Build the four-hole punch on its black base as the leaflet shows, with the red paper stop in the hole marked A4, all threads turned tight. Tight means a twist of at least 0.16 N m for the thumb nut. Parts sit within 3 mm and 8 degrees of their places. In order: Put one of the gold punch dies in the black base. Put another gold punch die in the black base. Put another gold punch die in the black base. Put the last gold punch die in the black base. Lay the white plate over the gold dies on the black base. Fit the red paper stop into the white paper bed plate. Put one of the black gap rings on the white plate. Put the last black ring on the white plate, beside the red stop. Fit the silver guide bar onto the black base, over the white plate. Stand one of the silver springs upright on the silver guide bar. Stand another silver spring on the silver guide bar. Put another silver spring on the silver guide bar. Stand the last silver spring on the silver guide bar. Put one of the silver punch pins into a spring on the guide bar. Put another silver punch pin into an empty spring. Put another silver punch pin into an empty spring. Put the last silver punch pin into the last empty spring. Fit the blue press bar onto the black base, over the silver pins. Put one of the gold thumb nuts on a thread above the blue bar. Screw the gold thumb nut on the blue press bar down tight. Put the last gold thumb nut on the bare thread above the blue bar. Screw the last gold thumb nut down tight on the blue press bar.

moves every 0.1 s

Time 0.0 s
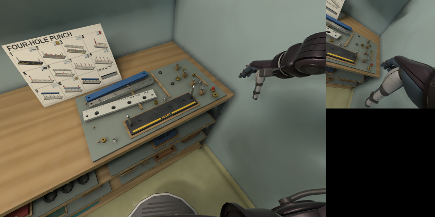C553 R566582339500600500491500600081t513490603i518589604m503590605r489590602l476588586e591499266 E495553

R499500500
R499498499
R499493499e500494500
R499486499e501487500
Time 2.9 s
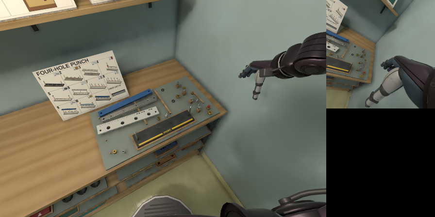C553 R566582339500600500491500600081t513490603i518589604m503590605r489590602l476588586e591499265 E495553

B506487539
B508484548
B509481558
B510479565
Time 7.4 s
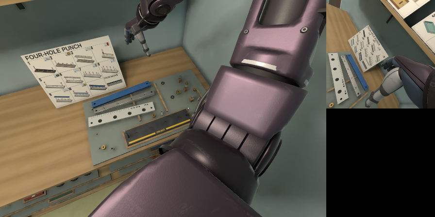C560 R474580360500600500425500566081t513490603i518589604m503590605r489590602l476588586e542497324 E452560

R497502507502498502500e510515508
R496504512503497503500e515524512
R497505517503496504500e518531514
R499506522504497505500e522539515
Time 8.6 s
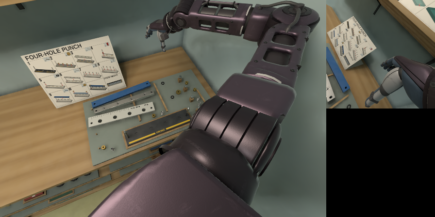C560 R490599390488598513429482568081t513490603i518589604m503590605r489590602l476588586e566551330 E452560

R560554513497511496500e516563473
R560555504495511496500e513554471
R557555496494510495500e509548470
R551551490494509495500e507539471
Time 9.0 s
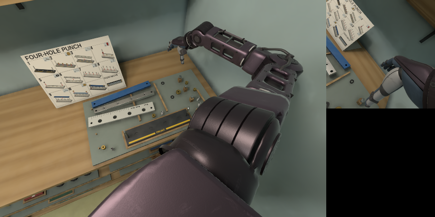C560 R513620393494599508439490579081t513490603i518589604m503590605r489590602l476588586e571573319 E452560

R544546486494507495500e504533474
R534536486494506496500e502524479
R524526488495504497500e501517485
R513514492
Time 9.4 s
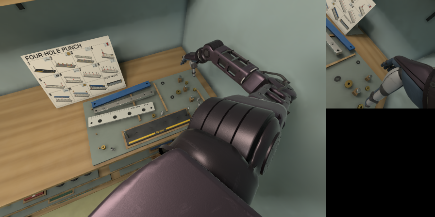C560 R528635388499600501445499584081t513490603i518589604m503590605r489590602l476588586e572584310 E452560

R505506496
hold
hold
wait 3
R498499499
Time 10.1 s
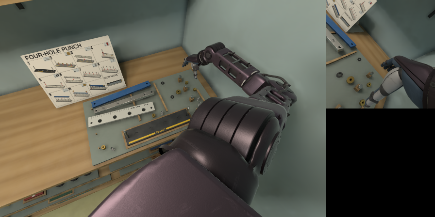C560 R530637387500600500446500584081t513490603i518589604m503590605r489590602l476588586e573584309 E452560

hold
R498499499
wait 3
Rm500498500
Ri498500500m500484499r500491501l500498501
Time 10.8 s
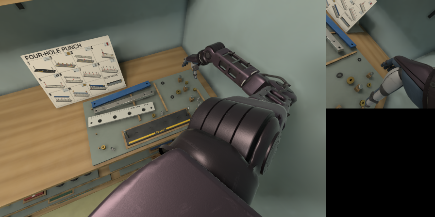C560 R530637387500600500446500584081t513490603i518589604m503589605r489590602l476588586e573584309 E452560

Ri496500500m500463488r500464495l502480506
Ri496500500m501453468r502446473l505455497
Ri497500500m502464463r502456456l506448473
Rm501484473l504467460
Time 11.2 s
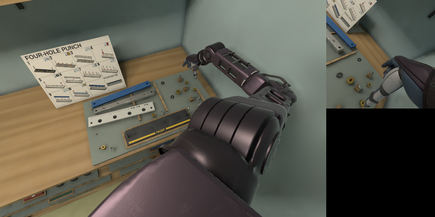C560 R530637387500600500446500584065t513490603i514589604m504545585r490543588l479554589e573584309 E452560

Rm501496488l502489468
Rm500499494l500500488
R499499499500501500500t500501500i500499500m500500496r500501495l500501496
R499502501500505500500t500512501i500489501m500500497r500501496
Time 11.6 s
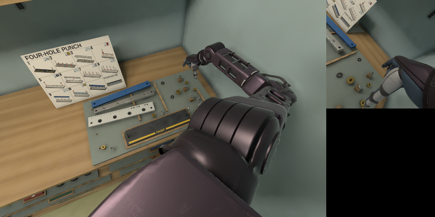C560 R530637387500600500446500584061t513489603i513589604m505536564r491533559l482532552e573584309 E452560

R500506503499511501500t500514501i500486501
R500509505499516502500t500514501i500485501
R500510505499518502500t500512500i500487500
R500509506500519502500t500503500i500497500
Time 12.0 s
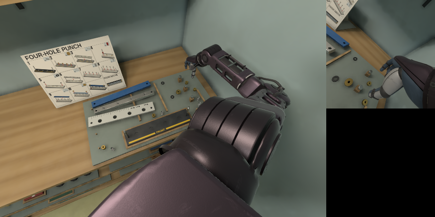C560 R530640389498600499462500593035t513506605i513571605m505537562r491534556l482533550e570588309 E452560

R500509505500520501500t500514499i500487499m500500499r500500499l500500499
R501509505500519501500t500504500i500496500m501500500r501500500
R501510505500519502500m500500501r501500500
R501510506500519502500t500506499i500493499m500499500r500500499
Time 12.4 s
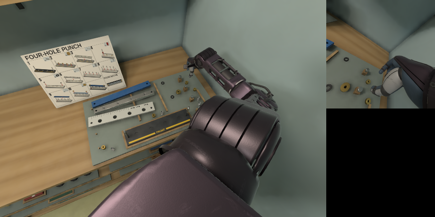C560 R530643391496600499484500599023t513514604i513563605m505537562r492534555l482533550e565594308 E452560

R500510506500520502500t500501500i500501500m499500500r499500500
R500509505500519502500
R500509505500520502500m500501500r500500501
R501509505501519501500
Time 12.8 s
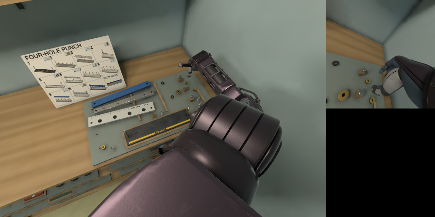C560 R531647394492600501514500599023t513515604i513564605m505537562r491534555l482533550e559600308 E452560

R500510506501519501500t500499500l501500501
R501510505501519501500
R500509505501520502500
R500509505501520502500
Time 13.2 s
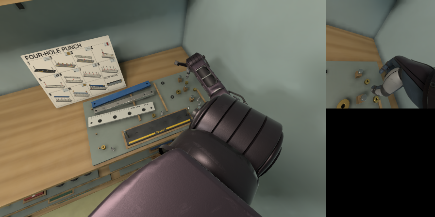C560 R531651396490599504539500592024t513514604i513564605m505537562r492534556l482533550e551604309 E452560

R500509505501519502500
R501510505501519501500
R501510505501519501500
R501510505502519501500
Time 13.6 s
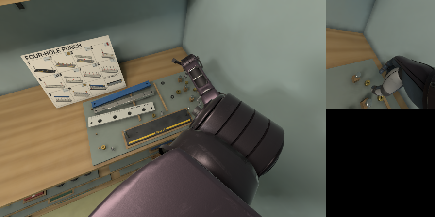C560 R532655399489599508562501579024t513514604i513565605m505537562r492534556l483533550e542606311 E452560

R500510504502520501500
R500510504502519501500
R500510504502520501500
R500511503501517501500
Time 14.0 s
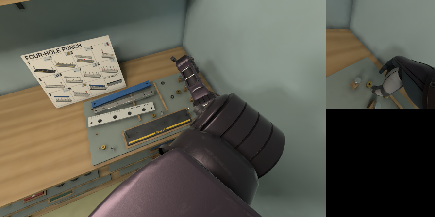C560 R532660401490599513580500560024t513514604i513565605m505537562r492534556l483533550e533607315 E452560

R500512502501512500500
R500510500501507500500
hold
hold
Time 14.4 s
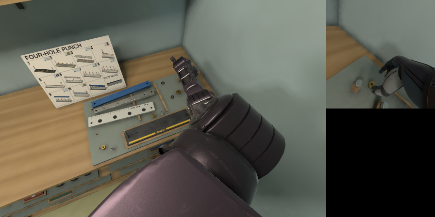C560 R533664402491598515587500550024t513514604i513565605m505537562r492534556l483533550e529605317 E452560

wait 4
R500499499
hold
hold
hold
R500502499
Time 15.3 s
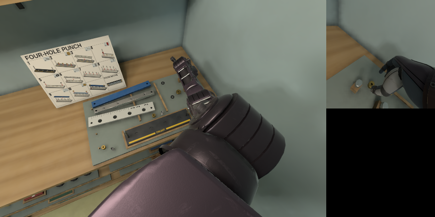C560 R533663402491598515587500550024t513514604i513565605m505537562r492534556l483533550e529606317 E452560

R500508499e501506502
R500515499e501514502
R500517499e501518501
R499510499e500512501
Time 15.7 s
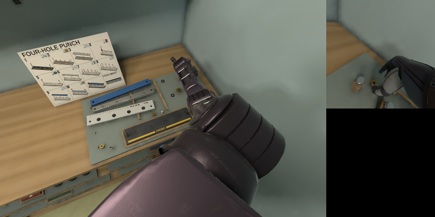C560 R533664402491598515587500550024t513514604i513565605m505537562r492534556l483533550e529605317 E452560

R499503499e500504501
Re500500501
hold
hold
R501506499t500505500i500496500
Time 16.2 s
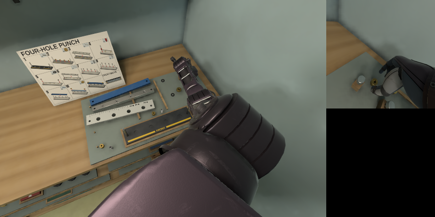C560 R533664402491598515587500550024t513514604i513565605m505537562r492534556l483533550e529605317 E452560

R502512499
R501515499t500505500i500496500
R500512499t500504500i500496500
R500508499t500504500i500496500
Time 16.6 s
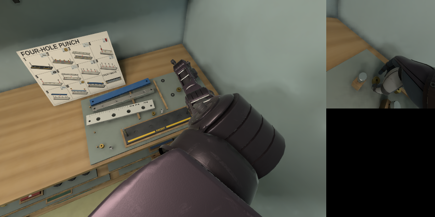C560 R533669402491598515587500550017t513519604i513560605m505537562r492534556l483533550e527604319 E452560

R500504499t500504500i500496500
Rt500504500i500496500
Rt500504500i500496500
Rt500504500i500496500
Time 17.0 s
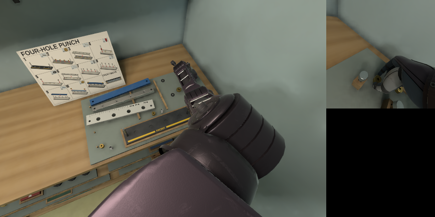C560 R533670402491598515587500550011t513523605i513556605m505537562r492534556l483533550e527604319 E452560

Rt500504500i500496500
Rt500502499i500498499
Rt500507498i500494498m500500499r500500499l500500499
Rt501512496i502489496m500500497r500500497l500500498
